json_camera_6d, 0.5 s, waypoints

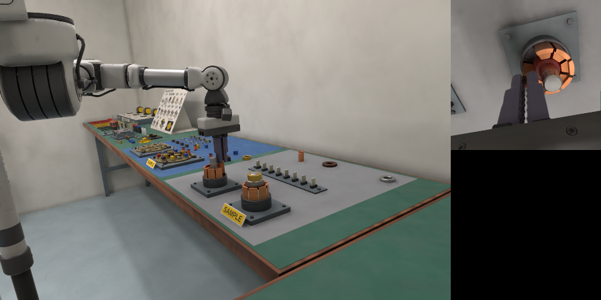R -10 24 873, 8 97 22, -86 18 -48, 5. Base. Camera 305, -8 -97 -23
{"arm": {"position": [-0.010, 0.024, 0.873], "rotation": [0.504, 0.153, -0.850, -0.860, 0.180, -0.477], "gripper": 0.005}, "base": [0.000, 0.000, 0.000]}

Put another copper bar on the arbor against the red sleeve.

{"arm": {"position": [-0.009, 0.031, 0.876], "rotation": [0.505, 0.153, -0.850, -0.860, 0.180, -0.478], "gripper": 0.000}, "base": [0.000, 0.000, 0.000]}
